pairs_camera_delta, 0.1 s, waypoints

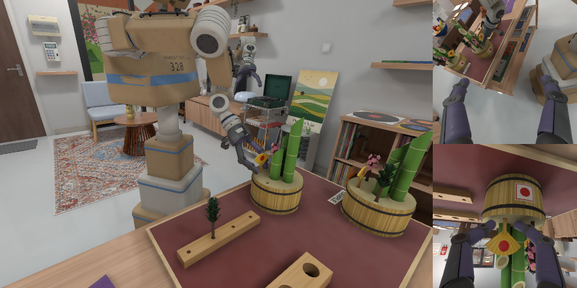R 133 69 634, 52 83 -22, 69 -25 68, 31, tips 0 -24 146, 0 23 147. L 130 -254 954, -15 89 -44, -84 12 54, 126, tips 0 75 146, 0 -74 147. Base. Camera 421, 2 -92 -39

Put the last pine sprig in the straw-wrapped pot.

R: position x=-15 y=-5 z=-2 grip=+1 thumb thumb_x=+0 thumb_y=+0 thumb_z=+0 index index_x=+0 index_y=+1 index_z=+0 | L: position x=+0 y=+0 z=+0 rotation rx=+0.0 ry=+0.0 rz=-0.1 | base forward=+0 left=+1 turn_left=+0.0
